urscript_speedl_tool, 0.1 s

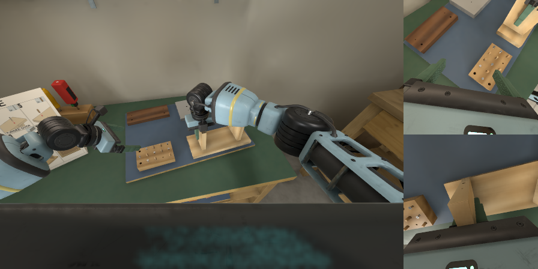R -6 514 426, 0 100 0, 95 0 31, 18. L -283 452 363, 41 75 52, 71 11 -70, 110. Base. Head 0 50. Camera 584, 0 76 64, 100 0 0

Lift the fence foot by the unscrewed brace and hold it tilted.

speedl(in_tool([0.001, 0.000, -0.032, 0.00, 0.00, 0.00]), a=5) # right
rq_move(254) # right
speedl(in_tool([0.053, 0.080, 0.060, -0.17, -0.48, 0.85]), a=5) # left
rq_move(14) # left
set_base([0.000, 0.000, 0.00])
set_head([0.00, 0.00])
